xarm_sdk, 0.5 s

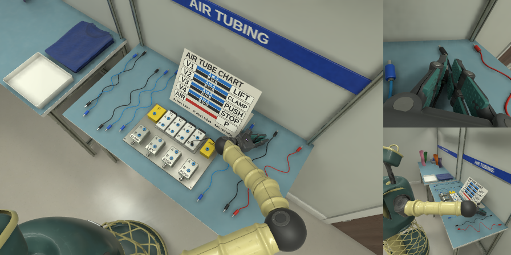R 838 -511 30, 60 -70 -40, -76 -65 0, 12. Base. Camera 255 -377 1191, 40 17 -90, 38 -93 0
arm.set_servo_cartesian([838.0, -510.9, 30.0, -179.6, -66.5, -49.8])
arm.set_gripper_position(94)
base.move(0.0, 0.0, 0.0)

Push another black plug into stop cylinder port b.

arm.set_servo_cartesian([821.6, -513.4, 92.6, -181.2, -57.9, -41.9])
arm.set_gripper_position(0)
